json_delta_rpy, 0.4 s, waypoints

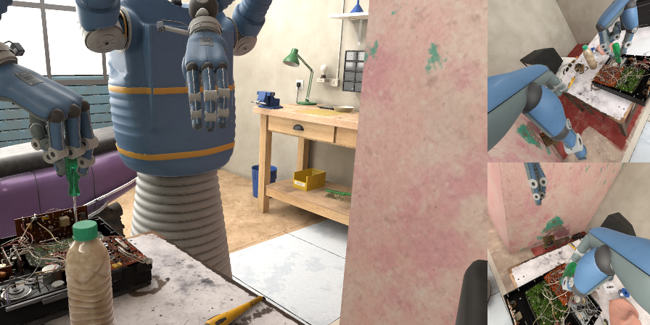R 506 -574 242, -5 17 -98, 85 53 5, 6, tips 26 53 197, 30 99 199, 11 71 102, -18 61 94. L 482 -238 318, 0 0 -100, -86 50 0, 154, tips 26 17 196, 37 -167 198, 7 -168 200, -22 -169 194. Camera 1343 -843 464, -72 64 -25, 66 75 2

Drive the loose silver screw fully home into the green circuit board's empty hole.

{"right": {"position": {"x": -2.3, "y": -2.1, "z": -0.7}, "rotation": {"roll": 0.5, "pitch": 0.3, "yaw": 60.4}, "grip": 0.00, "thumb": {"thumb_x": 1.7, "thumb_y": 9.7, "thumb_z": -2.4}, "index": {"index_x": 1.2, "index_y": -10.0, "index_z": -2.7}, "middle": {"middle_x": 0.0, "middle_y": 0.0, "middle_z": -0.1}, "ring": {"ring_x": 0.0, "ring_y": 0.0, "ring_z": 0.1}}, "left": {"position": {"x": 0.1, "y": 0.3, "z": -0.3}, "rotation": {"roll": 0.2, "pitch": 0.1, "yaw": 0.0}}}
